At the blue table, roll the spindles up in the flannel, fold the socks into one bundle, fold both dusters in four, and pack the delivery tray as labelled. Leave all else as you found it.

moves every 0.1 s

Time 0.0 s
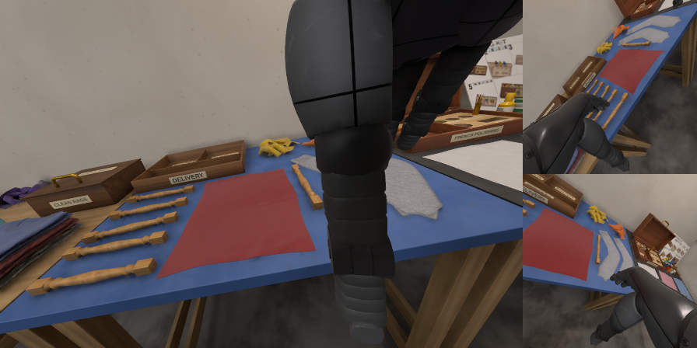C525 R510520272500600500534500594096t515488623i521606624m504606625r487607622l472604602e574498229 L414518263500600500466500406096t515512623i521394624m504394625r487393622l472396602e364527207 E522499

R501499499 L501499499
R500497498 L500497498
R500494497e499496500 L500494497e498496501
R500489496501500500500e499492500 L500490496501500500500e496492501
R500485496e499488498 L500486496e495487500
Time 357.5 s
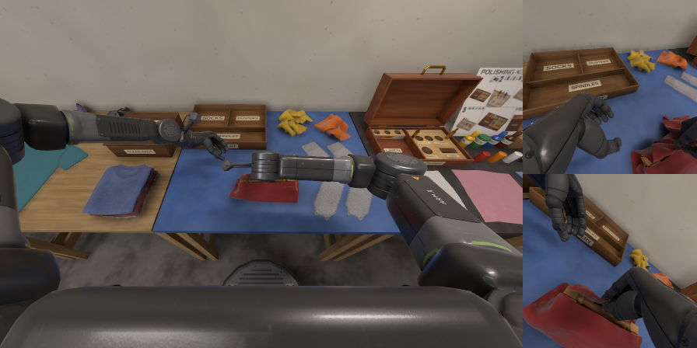C555 R498635343500600505500495600000t514539625i522551626m503549626r488546622l472549609e577585305 L463630363561576478494476403040t515480624i521426625m504426625r487425621l473423609e393544297 E500554

L512508503486500504500e518507515
Re500497501 L512508503486500505500e519510514
L512507503486500505500e519512513
R501499499500501501500 L512507503486499504500e520514513
L512507502487499504500e520515512
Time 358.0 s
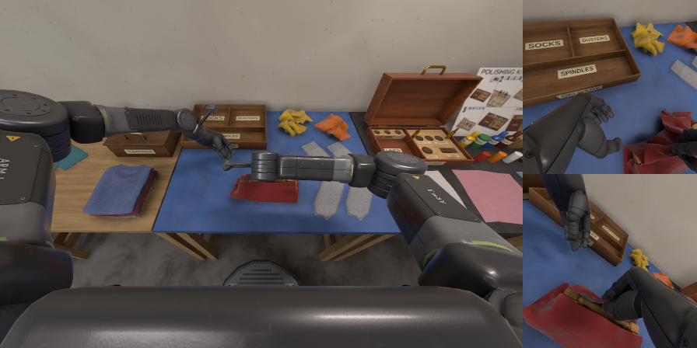C555 R498634343500600505501495600000t514539625i522551626m503549626r488546622l472549609e577584305 L469634365555572458497451413040t515480624i521426625m504426625r487425621l473423609e403549304 E500554

R501498499500500500500 L511505502489500504500e520511510
R501498499 L508503501492500503500e518506509
L506502501494500502500
L503502500
hold
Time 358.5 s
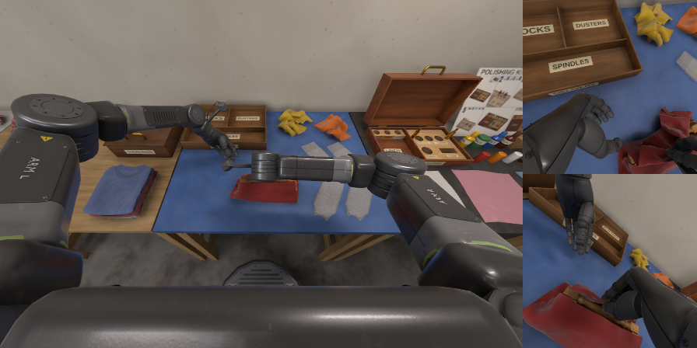C555 R498635343500600505501495600000t514539625i522551626m503549626r488546622l472549609e577585305 L471637365553569450500441419040t515480624i521426625m504426625r487425621l473423609e410553308 E500554

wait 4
L500498499
hold
hold
hold
L504499495500502499500t500503500i500498500m500497500r500498500l500498500
L508500492500504499500
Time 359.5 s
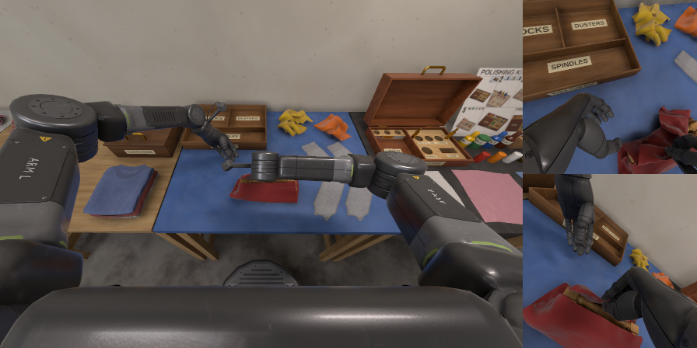C555 R498635343500600505501495600000t514539625i522551626m503549626r488546622l472549609e577585305 L472636364552568449498441419042t515482624i521425625m504425625r487424621l473422609e410554308 E500554

L513500487500506499500i500498500
L517500484500507498500
L518501483500508498500
L518501483500509498500
L518503482500509498500
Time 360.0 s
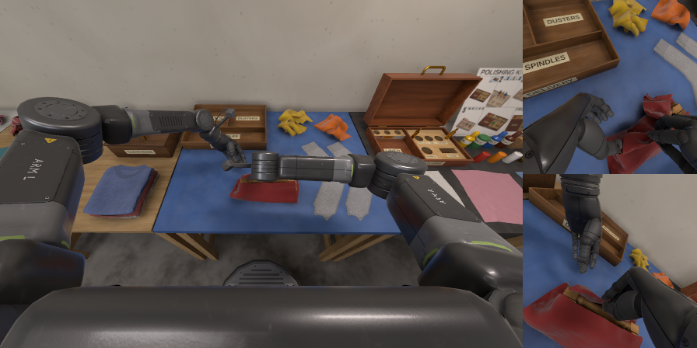C555 R498635343500600505501495600000t514539625i522551626m503549626r488546622l472549609e577585305 L480637356546567442484442420045t515483624i521424625m504423625r487423621l473421609e411555308 E500554

L517506481500508497500
L514509482501506496500
L511510483501505497500e501508500
L507509487500504498500e502506500
L506507490500503498500e502505500
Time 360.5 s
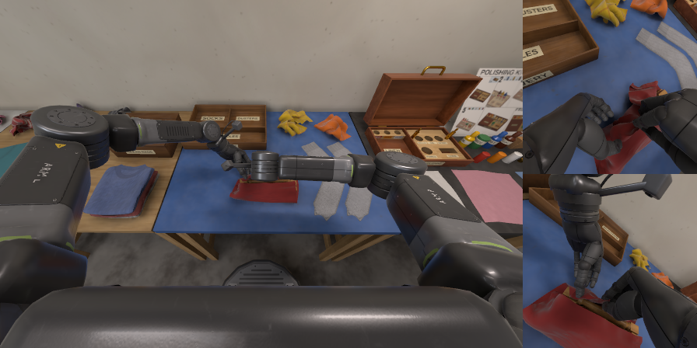C555 R498635343500600505501495600000t514539625i522551626m503549626r488546622l472549609e577585306 L486643348544565437473443422045t515483624i521424625m504423625r487423621l473421609e412559308 E500554

L503503494e500505500
Le500502500
L500499499
hold
hold
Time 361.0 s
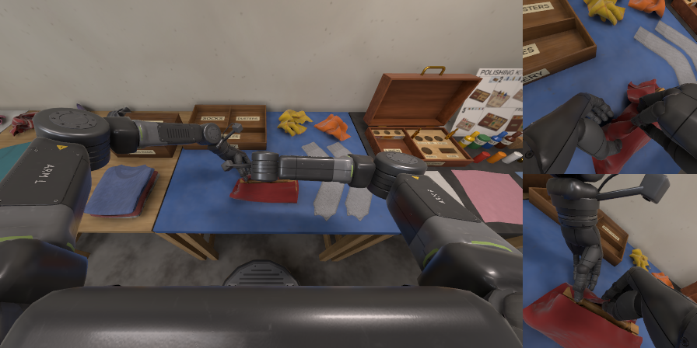C555 R498635343500600505501495600000t514539625i522551626m503549626r488546622l472549609e577585305 L487643347544564437472443422045t515483624i521424625m504423625r487423621l473421609e412560308 E500554

hold
Lt500496500i500503500m500503500r500503500l500503500
Lt500494500i500505500m500505500r500505500l500505500
Li500505500m500505500
Lt500495500i500505500m500505500r500505500l500505500
Lt500496500i500505500m500505500r500505500l500505500
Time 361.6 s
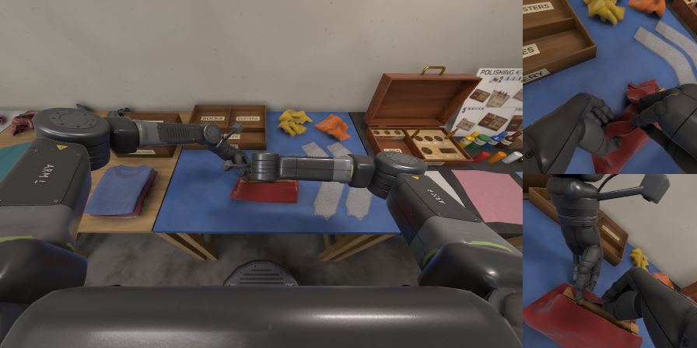C555 R498635343500600505501495600000t514539625i522551626m503549626r488546622l472549609e577585305 L487643347544564437472443422032t515477624i521430625m504429625r487429621l473427609e412560308 E500554

Lt500496500i500505500m500505500r500505500l500505500
Lt500496500i500505500m500505500r500505500l500505500
Lt500495500i500505500m500505500r500505500l500505500
Lt500495500i500505500m500505500r500505500l500505500
Lt500495500i500505500m500505500r500505500l500505500
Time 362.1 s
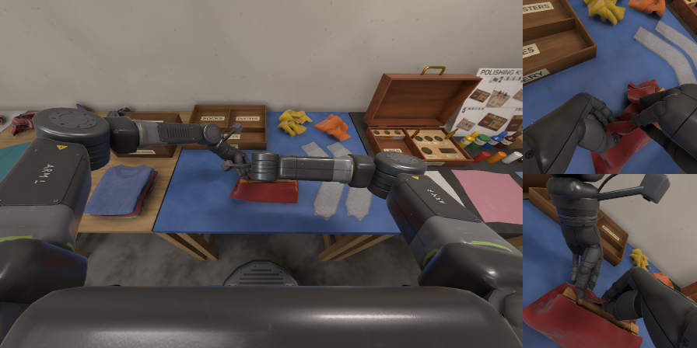C555 R498635343500600505501495600000t514539625i522551626m503549626r488546622l472549609e577585305 L487643347544564437472443422018t515470625i521437625m504437625r487437621l473435609e412560308 E500554

Lt500495500i500505500m500505500r500505500l500505500
Lt500495500i500505500m500505500r500505500l500505500
Lt500495500i500505500m500505500r500505500l500505500
Lt500495500i500506500m500505500r500505500l500505500
Lt500495500i500506500m500505500r500505500l500505500
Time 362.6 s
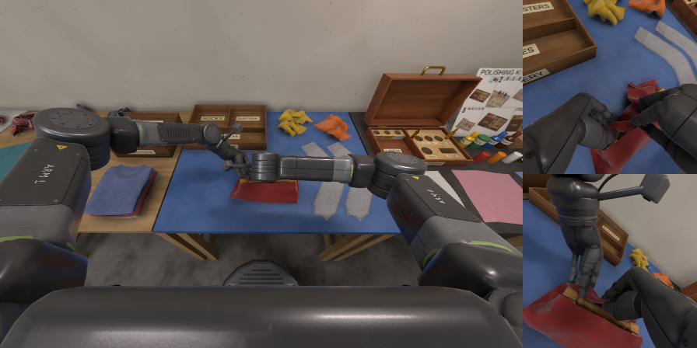C555 R498635343500600505501495600000t514539625i522551626m503549626r488546622l472549609e577585305 L487643347544564437472443422003t515463625i521445626m504445626r487445622l472443609e412560308 E500554

Lt500495500i500506500m500505500r500505500l500505500
Lt500494500i500506499m500506500r500505500l500505500
Lt500493499i500507498m500506499r500505500l500505500
Lt500491499m500506499r500505500l500504500
Lt500490497i499507498m500503498
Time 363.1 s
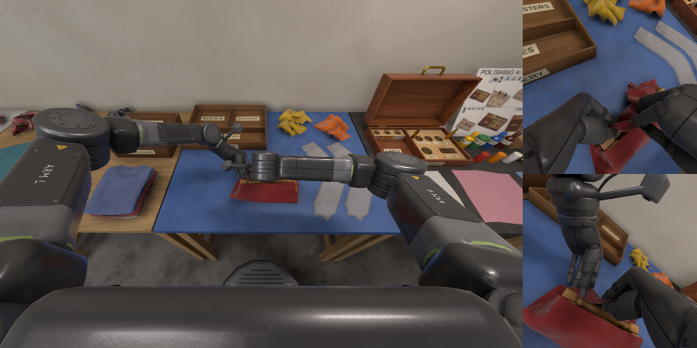C555 R498635343500600505501495600000t514539625i522551626m503549626r488546622l472549609e577585305 L487643347544564437472443422000t515462626i522448626m504450626r487451622l472450609e412560308 E500554

Lt501482494i498510496m500504497
Lt502477490i498514494m501506496
Lt502476491i498513495
hold
hold
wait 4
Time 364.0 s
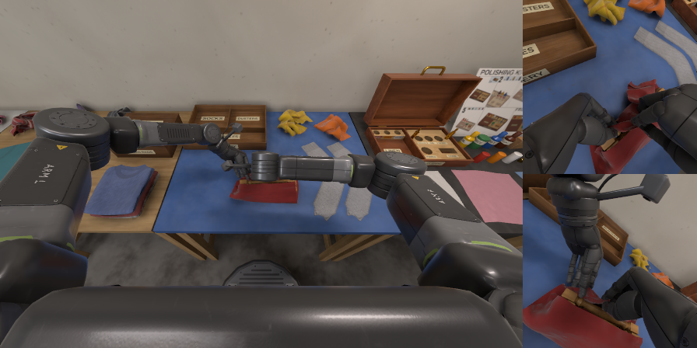C555 R498635343500600505501495600000t514539625i522551626m503549626r488546622l472549609e577585305 L487643347544564437472443422000t513462626i521449626m504450626r487453622l472451609e412560308 E500554

hold
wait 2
R501499500501499501500 L500498500503501499500
R501499501502498503500 L499498501507501498500
R502500503502497504500 L497497502510500498500
R501500505503496506500 L496496502513500497500
